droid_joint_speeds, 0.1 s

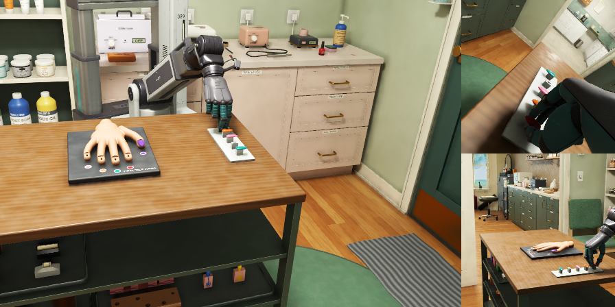R joints 8 121 49 -8 -85 12, 608 -86 35, 1 1 -100, 93 -37 1, 10, tips 15 35 122, 23 61 122, 7 60 123, -8 30 73, -16 31 63. Torso joints 300. Camera 1547 -851 524, -68 59 -44, 63 78 6

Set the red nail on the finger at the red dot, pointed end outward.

[-0.01, 0.07, 0.021, -0.01, -0.07, 0.00, 1.00, -0.006, -0.013, 0.000, 0.000, 0.000, 0.000, 0.000, 0.000, 0.000, 0.001, -0.003, -0.012, -0.002, -0.001, -0.014, 0.000]
